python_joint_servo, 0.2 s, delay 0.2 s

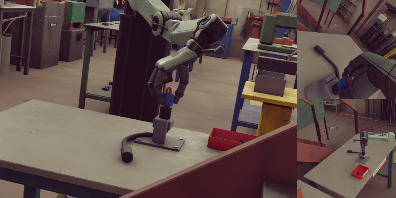R joints -45 66 35 -38 -104 90, 683 431 144, 0 0 -100, 60 -80 0, 30, tips 19 32 149, 31 80 149, 8 81 149, -13 52 67. Torso joints 559. Camera 2093 899 458, -91 -35 -21, -38 92 13
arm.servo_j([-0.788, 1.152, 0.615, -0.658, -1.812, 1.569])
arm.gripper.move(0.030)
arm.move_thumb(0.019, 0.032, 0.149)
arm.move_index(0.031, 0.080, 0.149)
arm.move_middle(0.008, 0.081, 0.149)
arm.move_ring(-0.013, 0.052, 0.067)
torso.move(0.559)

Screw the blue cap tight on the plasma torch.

arm.servo_j([-0.787, 1.233, 0.445, -0.643, -1.792, 1.694])
arm.gripper.move(0.033)
arm.move_thumb(0.019, 0.030, 0.149)
arm.move_index(0.031, 0.082, 0.149)
arm.move_middle(0.008, 0.082, 0.149)
